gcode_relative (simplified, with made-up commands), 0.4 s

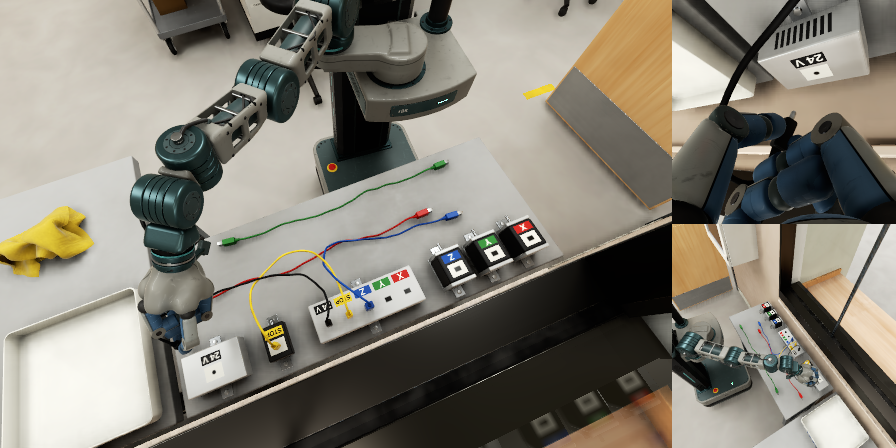R 593 -592 146, 61 -34 -72, 77 48 42, 7, tips 0 -11 158, -17 0 122, 0 15 156, 23 0 94. Base. Camera 692 -316 717, -38 7 -92, 27 96 -4

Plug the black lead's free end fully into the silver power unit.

G91 G1 X28.6 Y7.8 Z-19.0 A-12.2 B8.8 C11.3 S0.0
